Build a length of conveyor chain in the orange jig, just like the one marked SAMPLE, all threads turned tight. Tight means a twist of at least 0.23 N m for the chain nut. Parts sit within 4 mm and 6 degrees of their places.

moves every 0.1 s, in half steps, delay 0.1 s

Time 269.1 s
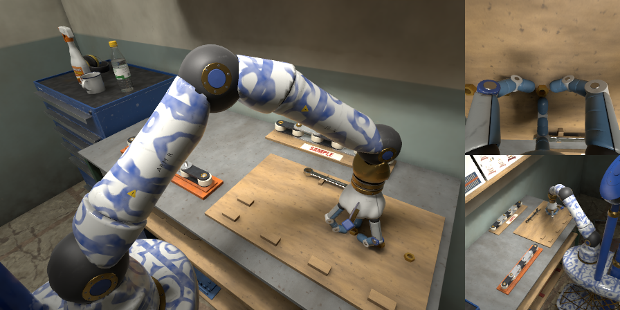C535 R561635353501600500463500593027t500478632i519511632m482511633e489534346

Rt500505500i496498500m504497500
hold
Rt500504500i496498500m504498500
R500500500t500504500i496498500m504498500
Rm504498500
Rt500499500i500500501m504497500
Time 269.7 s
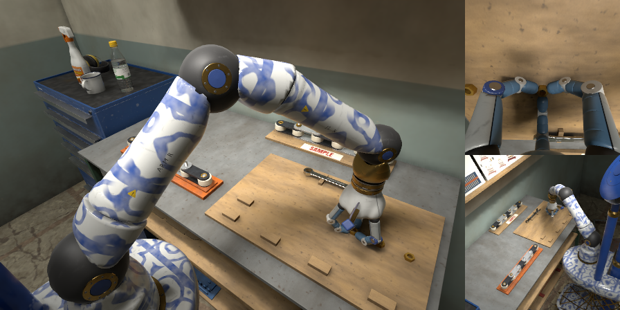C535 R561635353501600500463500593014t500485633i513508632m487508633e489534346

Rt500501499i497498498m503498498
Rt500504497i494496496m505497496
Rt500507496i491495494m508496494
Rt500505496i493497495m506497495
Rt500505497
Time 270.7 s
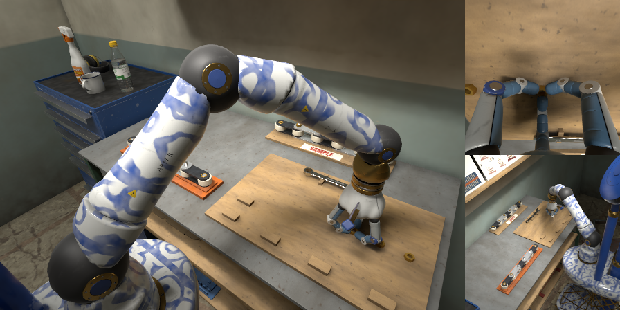C535 R561635353501600500463500593012t500485632i512507632m488507632e489534346

R498470500
R492450503500498500500
R482436511500492500500
R461436523500476502500
R443444534500460502500
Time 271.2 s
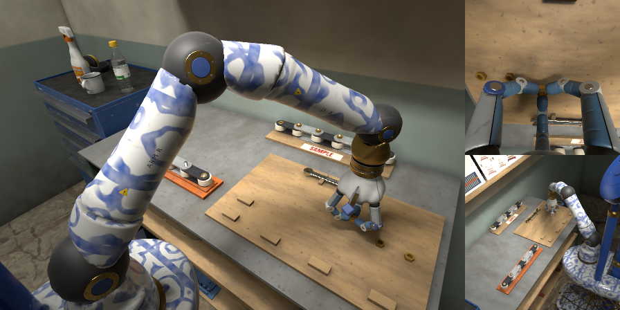C535 R556622356501600500455500589012t500485632i512507631m488506631e482526343

R430460543500454500500e442460494
R423476548498454500500
R419490551498454502500
R417498551500454502500
R417500551500454502500
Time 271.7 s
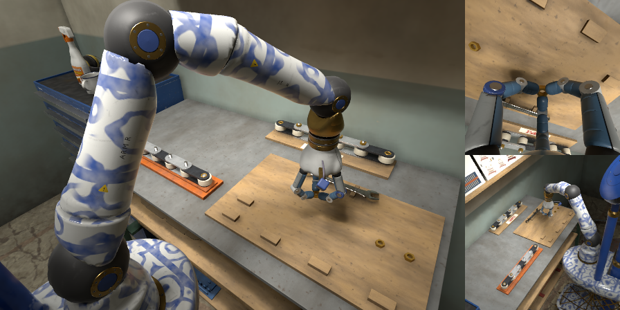C535 R535616368501600500421501562012t500485632i512507631m488506631e466517340

R420500552498452502500
R420500552498452500500
R419500551500454500500
R419500551500454502500
R419500551500454502500
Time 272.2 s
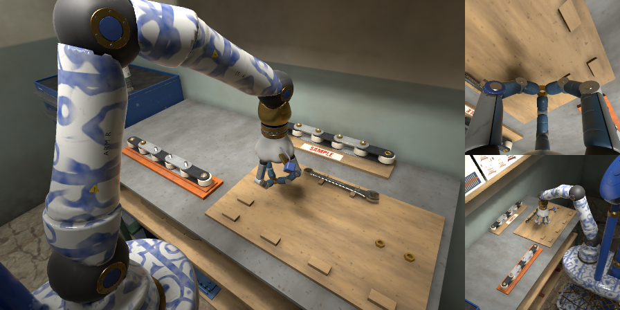C535 R512616382501600500402501521012t500485632i512507631m488506631e456512337

R419500551500454502500
R417500551500454502500
R419500551500454500500
R419500551500454500500
R417498551500454502500
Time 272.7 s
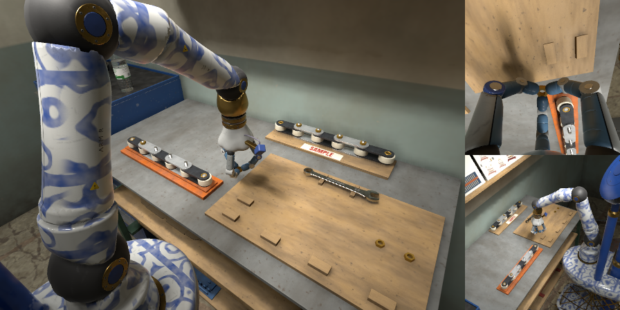C535 R489616396501600500403501476012t500485632i512507631m488506631e450511337

R420498552500454502500e478502514
R420500552500454500500
R417502551500454500500
R419500549500454502500
R419500551500454502500
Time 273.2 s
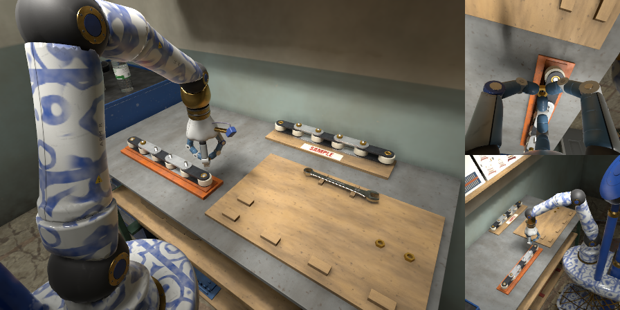C535 R466616410501600500423500436012t500485632i512507631m488506631e445512342

R419500551500454500500
R419500551500454500500
R419498551502454502500
R419500551500454502500
R419500551500452500500
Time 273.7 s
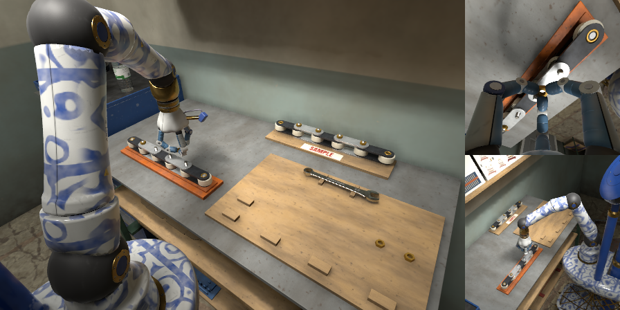C535 R444616423501600500458500409012t500485632i512507631m488506631e442516351

R419500551502454500500
R427502545502458502500e478522536
R438504539500464502500
R456508528500474500500
R474510517502484500500
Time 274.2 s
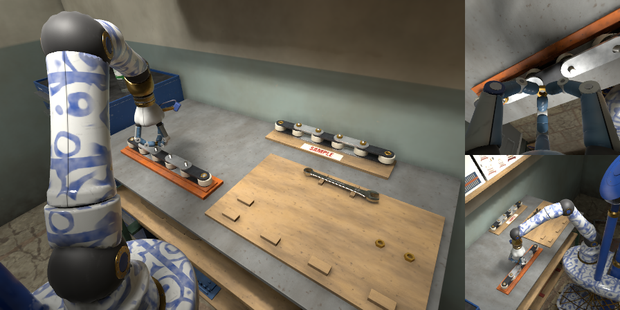C535 R425617435501600499493499400012t500485632i512507631m488506631e437522360

R489508506
hold
R500498500
hold
hold
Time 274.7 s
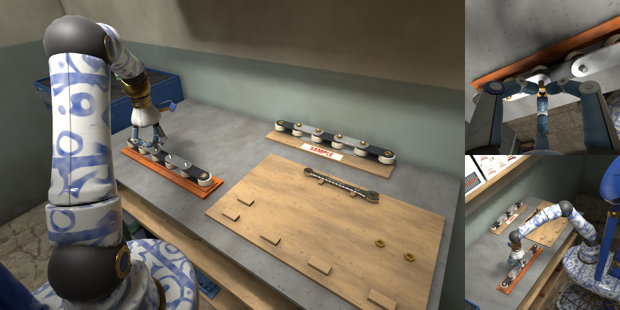C535 R424618435500600500496500400012t500485632i512507631m488506631e436522361

hold
hold
R500500500
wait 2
R500506502
R501514504498500500500
R501512504
R500508500
R500506498
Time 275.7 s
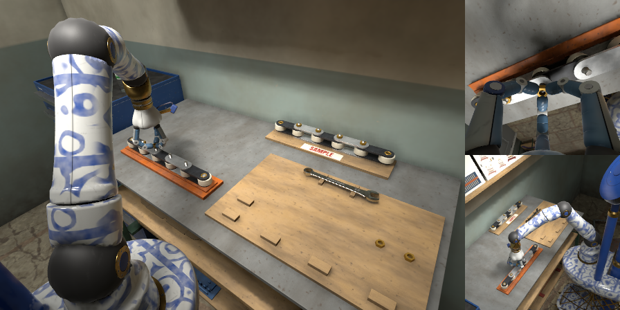C535 R424620436500600499496499400012t500485632i512507631m488506631e437524363

R500506500
hold
hold
hold
R500502500
R500506500
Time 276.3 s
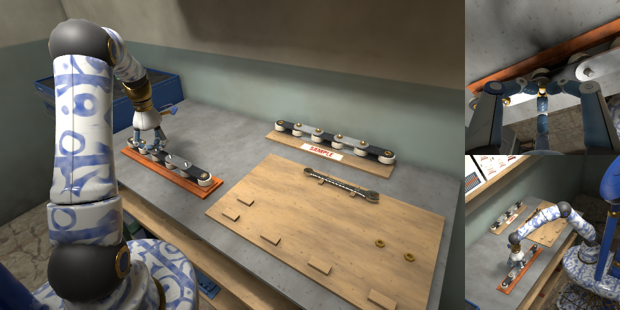C535 R424621436500600500496500400012t500485632i512507631m488506631e437524363

Ri493495495m506496496
R500502500500504500500
R502500500500518500500
R502500500500538502500
R502500500502568502500
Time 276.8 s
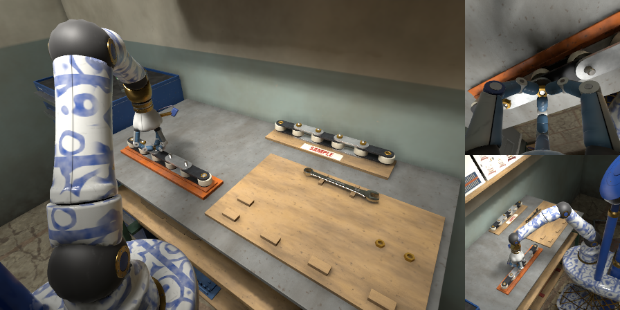C535 R423622436500600500481500402012t500485631i513507631m488507631e436524363

R500500500500594500500
R500500500500604500500
R500500500500606500500e471500497
R502498500500606500500
R500498500500606500500
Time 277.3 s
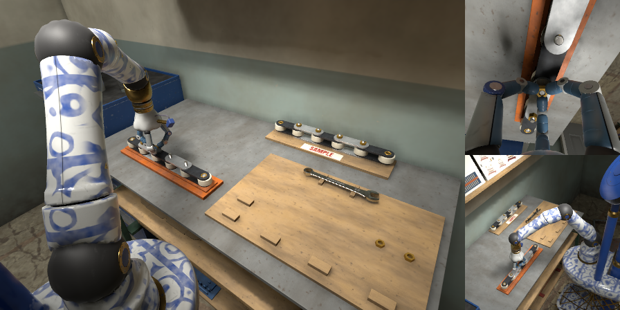C535 R423622436500600500409500459012t500485632i512506631m488507632e430524362

R502498500500606500500
R500498500500606502500
R500498500500606502500e473502499
R500498498500606500500
R500498498500606500500
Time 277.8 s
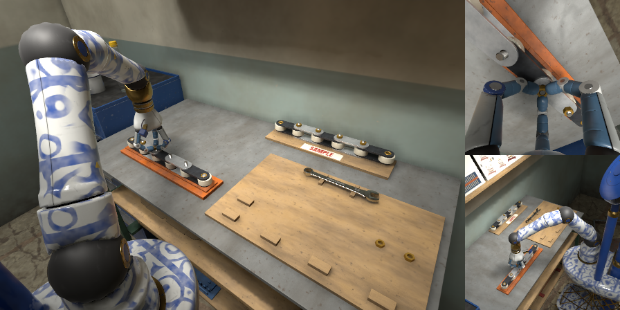C535 R424622436500600500417500556012t500485632i512506631m488507632e423525362

R500500498500606500500
R500498498500606500500
R500498498500606500500e471506499
R500498498500606502500
R498498500500606502500
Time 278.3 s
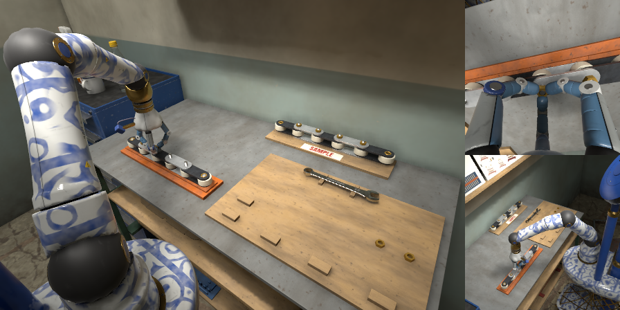C535 R424622436500600500505500600012t500485632i512507631m488507632e417526362

R498498500500606500500
R498498498500606500500e467510498
R498498498500606500500
R498498500500606500500
R498498500500606500500
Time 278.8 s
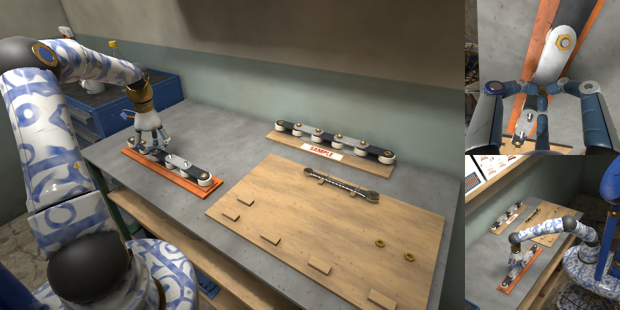C535 R424622436500600499588501548012t500486632i512507631m488507632e409529362

R498498500500606500500
R498498500502606500500e467516500
R496498501502606500500
R496498501500606500500
R498498500500606502500
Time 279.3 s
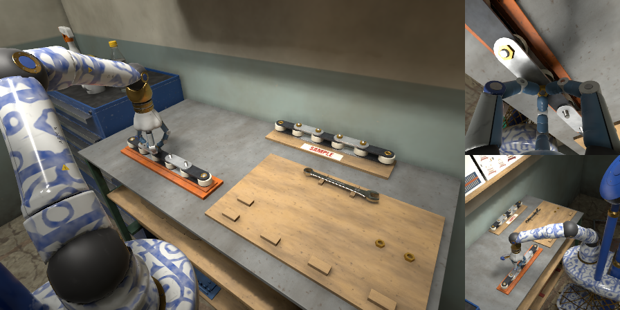C535 R424622436500600500587500450012t500486631i513507632m488507632e401533362

R498498500500606502500m507494494e470524503
R498498500500606500500
R496498501498606500500i492495494m507494495
R496498501500598500500
R498500500500560500500
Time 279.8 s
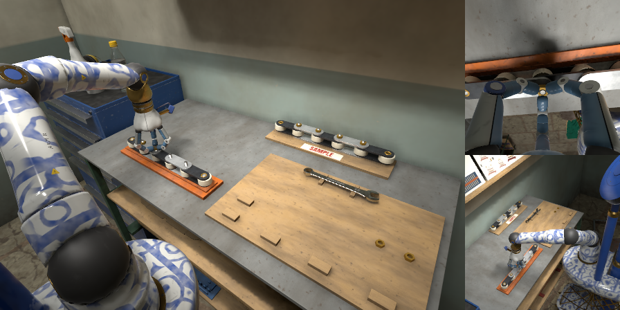C535 R424622436500600500506500400012t500486631i513507632m489507632e394539363

R498500500500522500500
hold
hold
R498498500498496500500t500503498i493497495m504497497
Rt500501499i497499498m502499499
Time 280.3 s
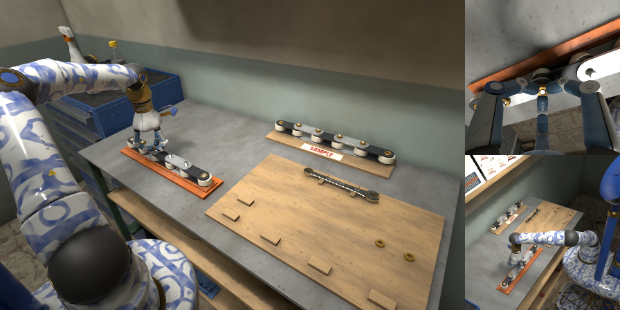C535 R424622436500600500496500400012t500486632i513507632m489506632e394540363

R498500500500494500500t500499500i501500500m499500500
R498500500500488500500t500499500i501500500m499501500
R500500500500472500500t500498500i501500500m498501500
R500500500500452500500t500497500i501501499m497501500
R502500500500426498500t500496500i503501499m496502500e514488500
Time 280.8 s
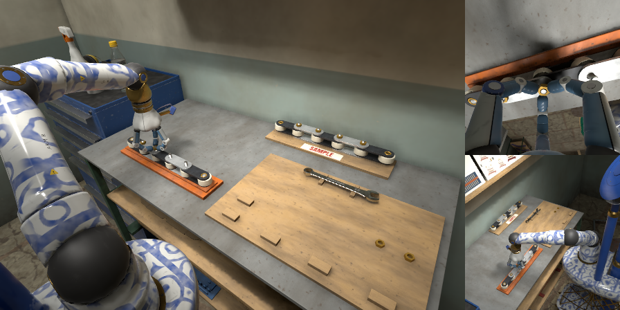C535 R423622436500600500518500402017t500483632i516509633m487508632e395538363

R502500502500404498500i503501499
R500500500500396500500t500499500
R502500498500396500500i500501500m498501500
R502498500500396500500t500499500e524482496
R500498500502396500500t500499501
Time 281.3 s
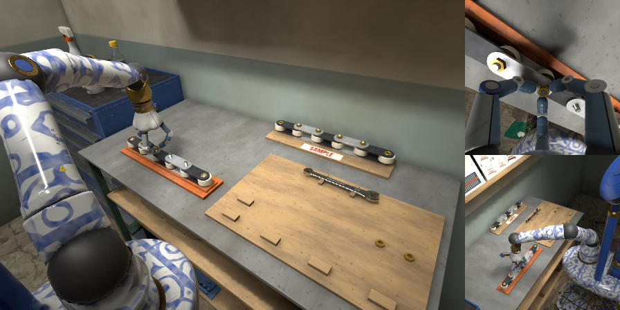C535 R424622436500600499591500458024t500481632i518510632m483509632e402533362

R500500500500396500500
R502500500500394500500i500500501
R500500500500396500500
R500500500500396498500e522488498
R502498500500396498500
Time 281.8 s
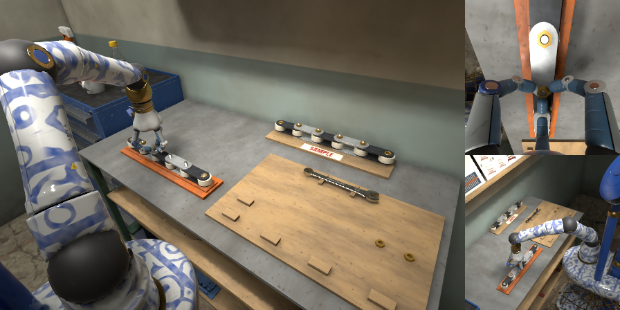C535 R424622436500600500584500555025t500480633i518510633m483510632e410529362

R502500500500394500500
R502500500500394500500
R500500500500396500500e522492500
R498498500500396500500
R500500500500396500500
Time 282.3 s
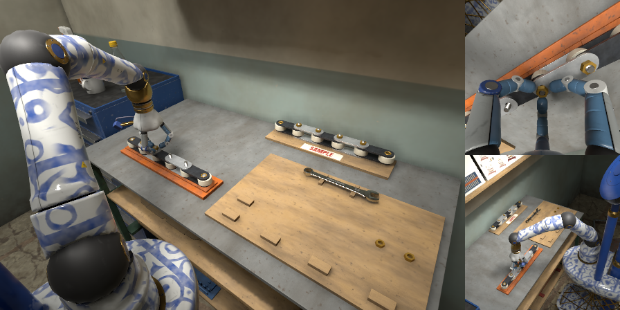C535 R423622436500600500498500600025t500480633i518510633m483510632e417526362

R502500500500396500500
R502500498500396498500
R500498498500396498500e518496501
R500500500500394500500
R500500500500394500500
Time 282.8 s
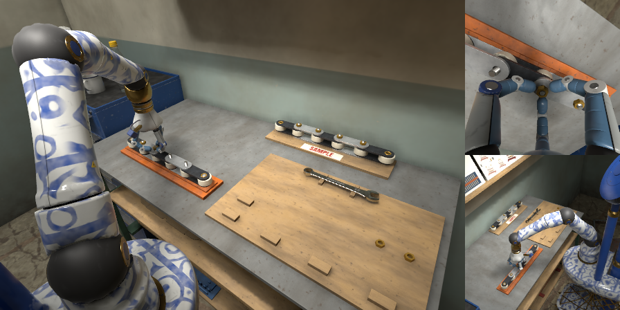C535 R423622436500600500415500552025t500480633i518510633m483510632e424524362

R502500500500396498500
R500500500500396498500
R500500500500396500500e519500503
R500498500498396500500
R500498498500396498500
